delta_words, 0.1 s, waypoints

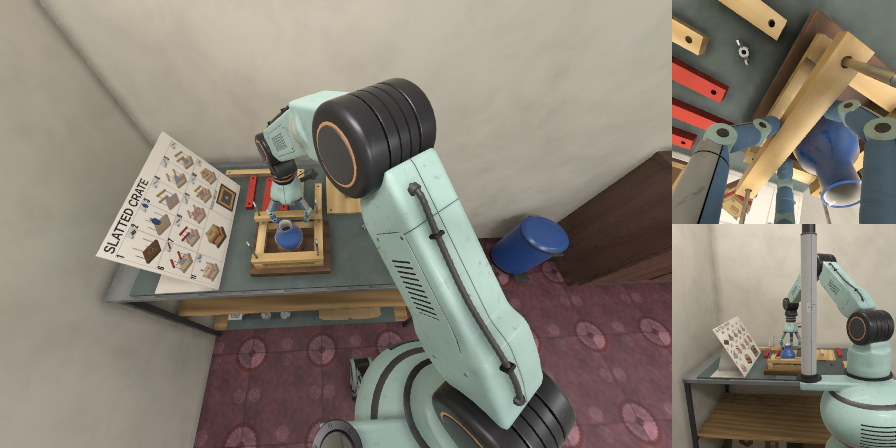R -139 614 439, -1 100 -3, 6 -3 -100, 57, tips 0 -13 146, 41 26 147, -41 25 147. Base. Camera 737, 0 84 54, 100 0 0

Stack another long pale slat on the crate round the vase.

R down 26 tipaway 0 close 14t500505497i500496500m500496500 B500501500
